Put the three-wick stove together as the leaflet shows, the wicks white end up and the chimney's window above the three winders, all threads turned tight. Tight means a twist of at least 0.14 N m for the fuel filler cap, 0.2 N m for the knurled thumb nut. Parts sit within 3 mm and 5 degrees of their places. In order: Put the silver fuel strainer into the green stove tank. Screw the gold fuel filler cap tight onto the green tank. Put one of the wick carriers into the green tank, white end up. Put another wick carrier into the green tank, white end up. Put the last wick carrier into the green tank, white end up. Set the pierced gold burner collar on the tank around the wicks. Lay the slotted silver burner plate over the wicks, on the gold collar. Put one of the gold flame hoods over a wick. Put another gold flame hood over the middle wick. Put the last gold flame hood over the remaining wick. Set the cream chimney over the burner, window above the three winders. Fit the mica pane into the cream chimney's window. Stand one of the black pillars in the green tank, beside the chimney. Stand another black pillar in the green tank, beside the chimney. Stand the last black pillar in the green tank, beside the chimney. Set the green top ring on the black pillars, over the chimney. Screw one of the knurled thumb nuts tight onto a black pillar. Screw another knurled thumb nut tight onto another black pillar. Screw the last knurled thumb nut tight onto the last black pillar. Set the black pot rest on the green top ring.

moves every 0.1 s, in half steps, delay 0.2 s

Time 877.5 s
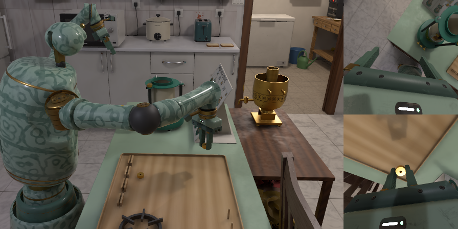C524 R536648514500600500433500575025e485596462 L424591656539590517540500408110e352583677

R473466558500462500500
R473466558500462500500
R473466558500462500500
R473466558500462500500
R475466558500464500500
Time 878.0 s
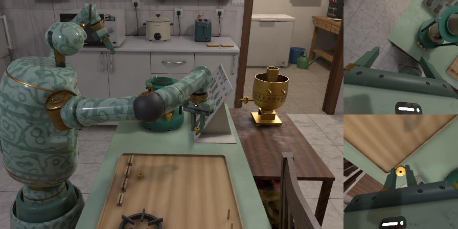C524 R529639530500600500411500546025e487590470 L424591656539591517540500408110e352583677

R475466558500462500500
R473466558502462500500
R473466556502462500500
R473466558500462500500
R473466558500462500500
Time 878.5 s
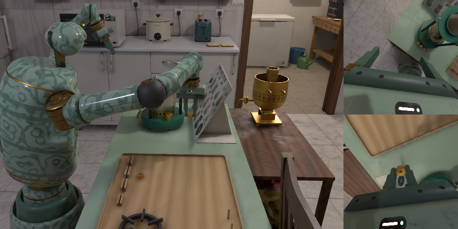C524 R522630546501600500401501512025e488584482 L424591656539591517540500408110e352583677

R473466558500464500500
R473464556500464500500
R473466556500462500500
R473466558502462500500
R475466558502462500500
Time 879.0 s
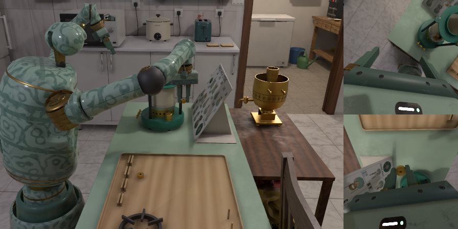C524 R515621562500600500403500476025e487577496 L424591656539591517540500408110e352583677

R476470551500466500500
R480474545500472500500
R487484526500482500500
R495494507
hold
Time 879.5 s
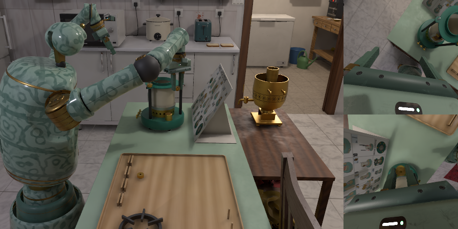C524 R509613576500600501416500446025e482572510 L424591657539590517540500408110e352583677

hold
hold
B502506497
B506517492
B510528487
